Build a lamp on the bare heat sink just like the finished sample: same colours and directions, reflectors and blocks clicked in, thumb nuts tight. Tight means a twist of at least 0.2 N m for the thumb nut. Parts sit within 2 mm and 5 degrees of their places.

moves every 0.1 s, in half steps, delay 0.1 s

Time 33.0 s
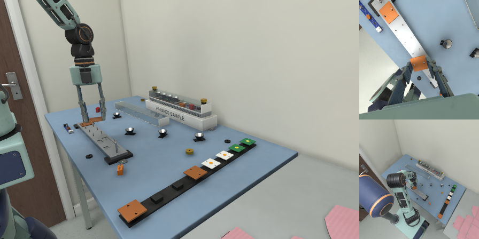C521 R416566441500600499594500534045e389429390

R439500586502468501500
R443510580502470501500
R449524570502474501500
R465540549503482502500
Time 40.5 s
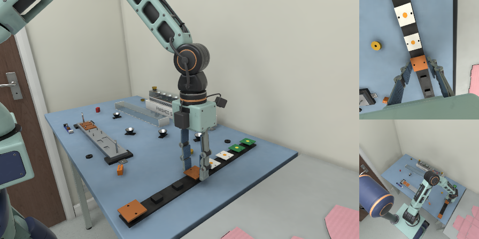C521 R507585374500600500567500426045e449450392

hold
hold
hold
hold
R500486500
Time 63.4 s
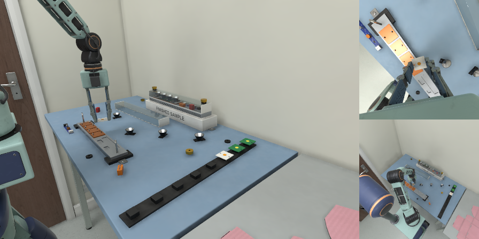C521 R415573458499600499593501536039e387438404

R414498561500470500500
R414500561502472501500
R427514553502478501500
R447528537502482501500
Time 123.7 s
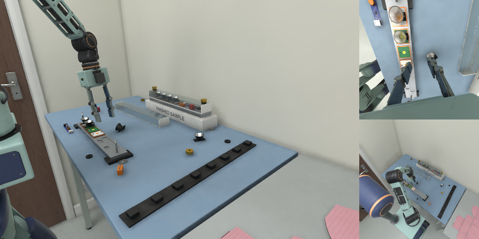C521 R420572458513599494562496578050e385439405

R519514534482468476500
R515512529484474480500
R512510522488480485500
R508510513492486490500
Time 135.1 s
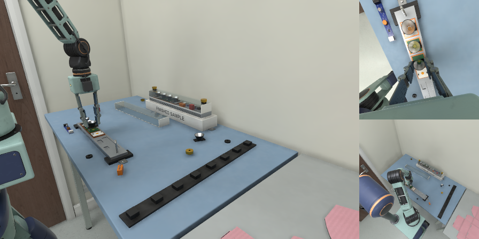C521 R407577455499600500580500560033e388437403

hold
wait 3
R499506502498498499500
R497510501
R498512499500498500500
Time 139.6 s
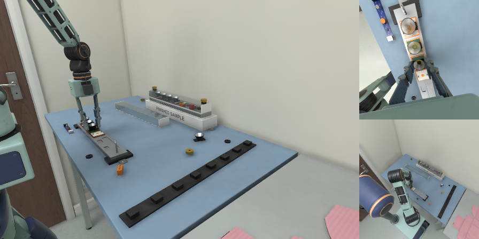C521 R406580455500600500579500561033e388439405

hold
hold
hold
R501492498
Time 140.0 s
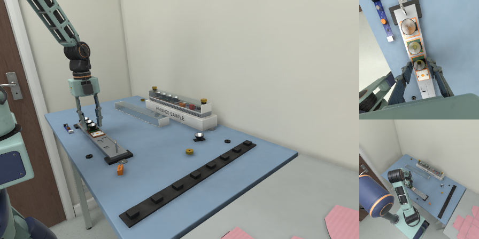C521 R406580455500600500579500561046e388439405

R501478498
R512464496
R533450493499504502500
R565452488499508502504e519480474
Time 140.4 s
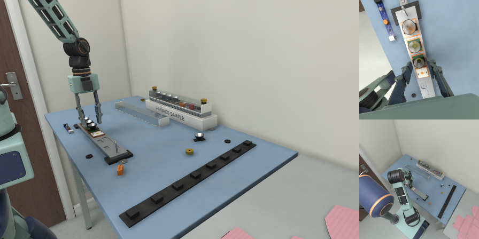C521 R407575454500600500579500562046e388436402

R596468482500510500500
R614486476498512499500
R622498475498514499500
R624506476500514500500
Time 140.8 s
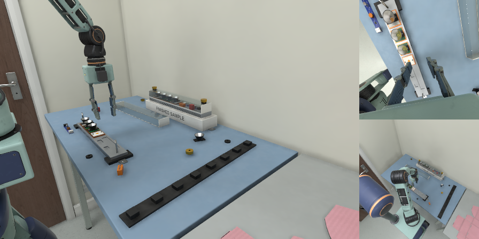C521 R427568451499600500583501556050e396433398

R624506476500512500500
R623506473500512500500
R622506475501514498500e554524516
R625508474499514497500
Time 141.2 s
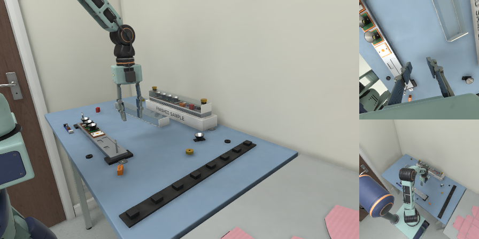C521 R457569445498600500589501546050e412438402

R624506476499514497500
R626506475501514498500
R624506476501514498500
R624506476501514498500
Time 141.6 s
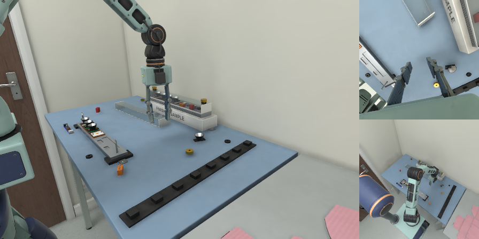C521 R481570440499600500593501538050e424444404

R618506477501512498500
R605514478499510497500e561548506
R582526484499510497500e551550510
R553534492e536540507
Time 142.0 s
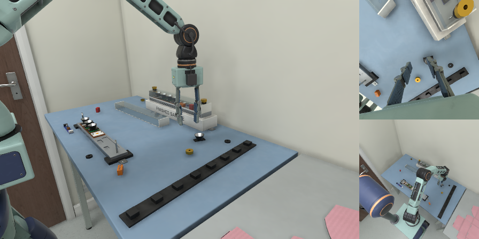C521 R507572435499600500596501529050e439454405

R525532495501502498500e521526504
R506522499
R499512502
hold
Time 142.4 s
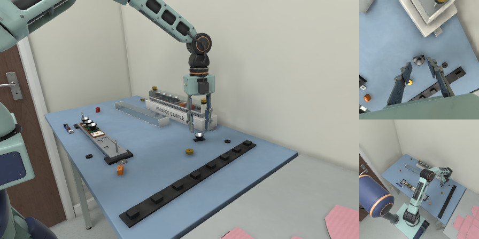C521 R514579433499600500597501526050e445461406

hold
hold
R500502500
hold
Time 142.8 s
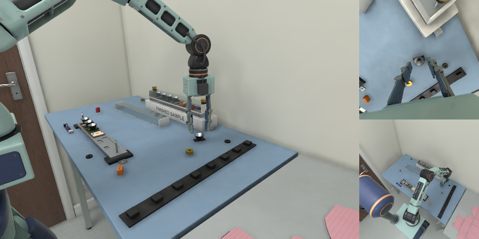C521 R514579433499600501597501526050e445461406

R500500500
hold
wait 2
R499516502
R499530502
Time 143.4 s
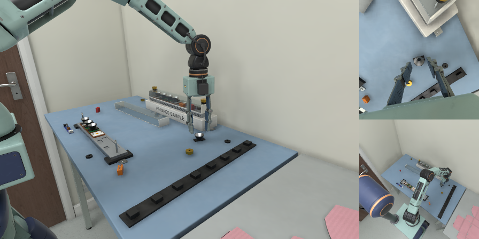C521 R514580433499600501597500526050e445461406

R500532500
R500524500
R500514500
hold
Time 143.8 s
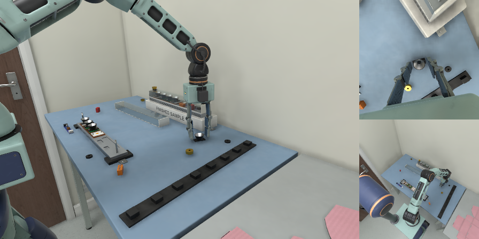C521 R514586434499600501597501526050e447464407

hold
R500498500500500500474
R500500500
hold
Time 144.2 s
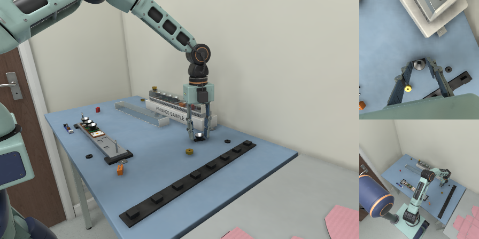C521 R514586434499600501597501526043e447464407

hold
hold
hold
hold
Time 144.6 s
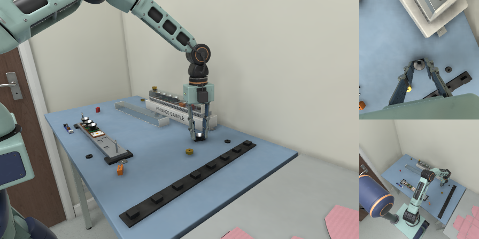C521 R514586434499600501597501526034e447464407

hold
R500486500
R497472501
R480462501500498500500
R462458504500496500500
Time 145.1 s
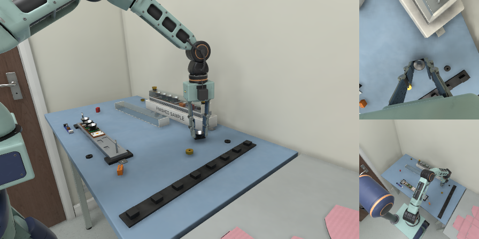C521 R514583434499600501597501526034e446463407

R438462507500494500500
R418474508499490502500e442452500
R404484511499488502500
R399490512499488502500
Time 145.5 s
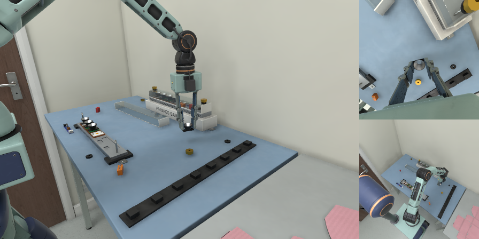C521 R498575435500600501595500532034e433449405

R399494512499490502500
R396496513499488502500
R396494513499488502500
R400494511500488500500
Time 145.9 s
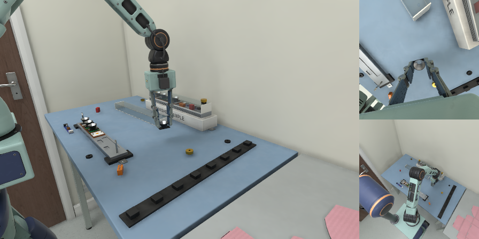C521 R478574438500600501592500539034e423443404

R400494511500490500500e441474488
R397494511499488502500e443478489
R399494512499488502500e448480488
R399494512499488502500
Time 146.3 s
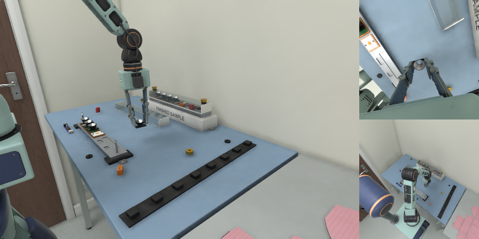C521 R456572440500600501588500547034e410437401

R397494511499488502500
R399494512499490502500
R400494513500490500500
R402498510500488500500
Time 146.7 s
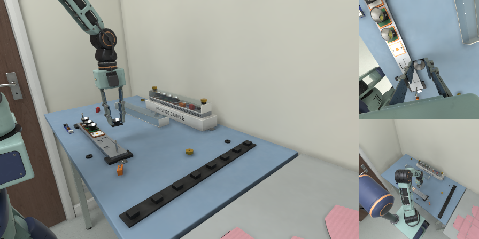C521 R433571442500600500584500554034e399433397

R421512508499490502500
R443526506501494503500
R471532505
R489526502
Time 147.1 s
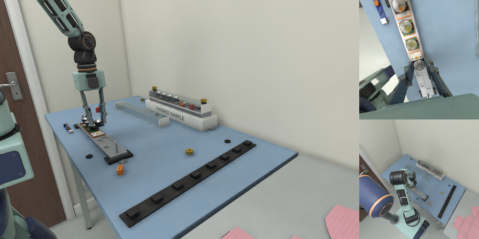C521 R416573444500600500580500560034e392432397

R497516501
R500506500
R500502500
hold
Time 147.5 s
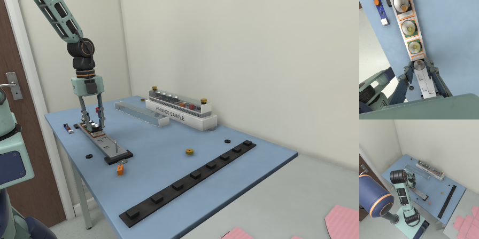C521 R414577445499600500580500560034e393434399

hold
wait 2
R500504500500498500500
R501508498
R501510498
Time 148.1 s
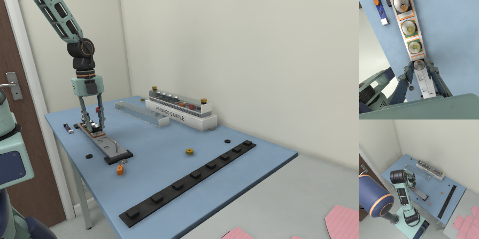C521 R414578445499600500580500561034e393434399

R500510500
hold
hold
R500500500
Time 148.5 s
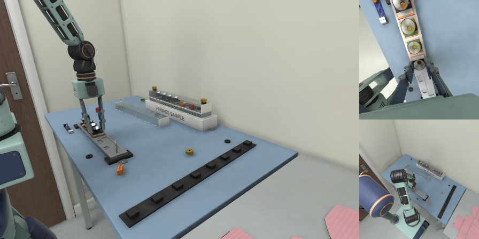C521 R415579444499600500579500561034e393435401

hold
hold
R500506500e491506506
R500510500e493508510
R500516500e500510512
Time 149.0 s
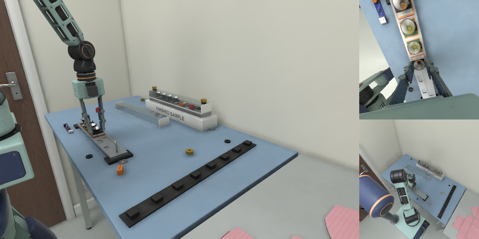C521 R415579444499600500579500561034e393435401

R500520500e503512514
R500520500e504510512
Re504510512
hold
hold
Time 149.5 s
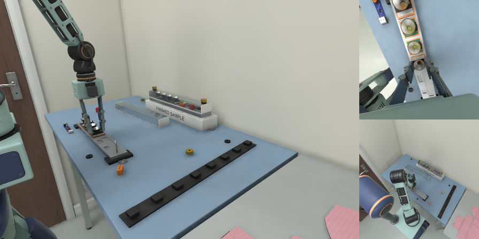C521 R414580444499600500579500561033e392436402

R500508500
R500500500
R500498500
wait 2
R500498500498500499512
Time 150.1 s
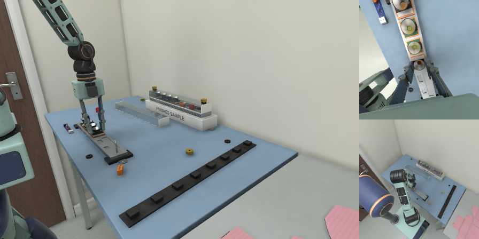C521 R414580444499600500579500561033e392436401

hold
hold
hold
R500492500
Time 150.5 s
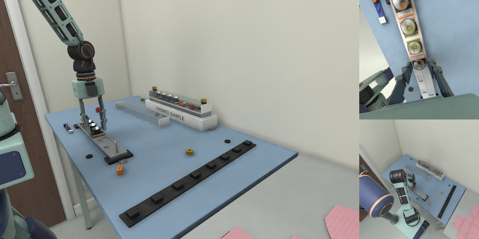C521 R415579444500600500579500561046e392436401

R500478500
R491462506
R476446515
R448448533500500500482
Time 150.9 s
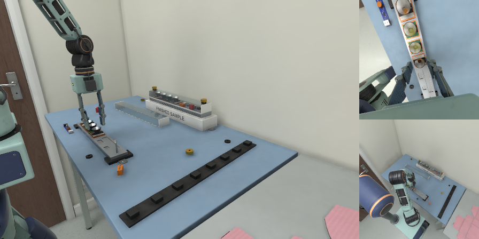C521 R412571446500600500579500561046e390432396

R418468552
R400490566
R392504570
R394512567e445534533
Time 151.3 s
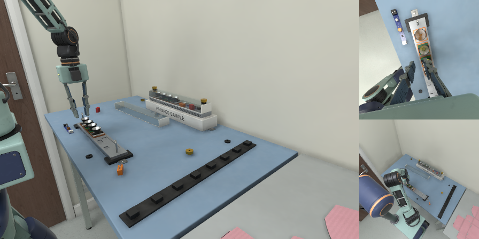C521 R395567457500600499579500561028e383433396

R398516565e445538533
R411530556e454542537
R435554541e466546540
R466560523e480540535
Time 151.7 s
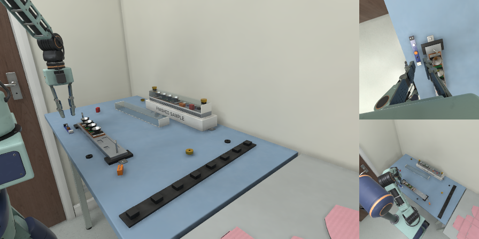C521 R374573470500600499579501561028e371442404

R486546510e492526523
R496526502e498512513
R501512498
R503506499502502501500
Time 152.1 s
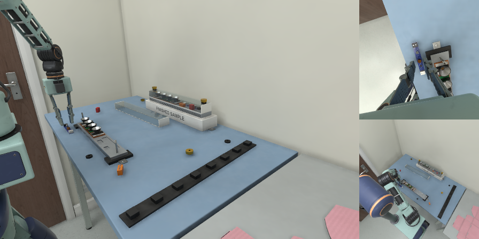C521 R371581472500600499579501561028e368448410

hold
hold
hold
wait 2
R500512500
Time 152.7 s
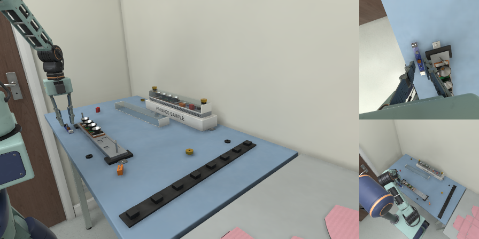C521 R371582472499600500580501560028e368448410

R499524502500498500500
R499528502
R499522502
R500512500
